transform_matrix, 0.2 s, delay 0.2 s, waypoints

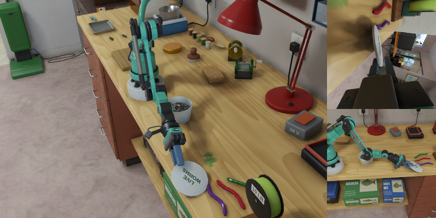R 185 -474 933, 30 -84 -44, 37 -32 87, 14. Camera 303 -1251 1632, -16 82 -55, 99 14 -7
matrix: 0.878 0.370 0.303 0.185 0.428 -0.324 -0.844 -0.474 -0.214 0.871 -0.443 0.933; gripper: 0.014

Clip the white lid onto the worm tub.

matrix: 0.876 0.259 0.407 0.204 0.482 -0.415 -0.772 -0.458 -0.031 0.872 -0.489 0.932
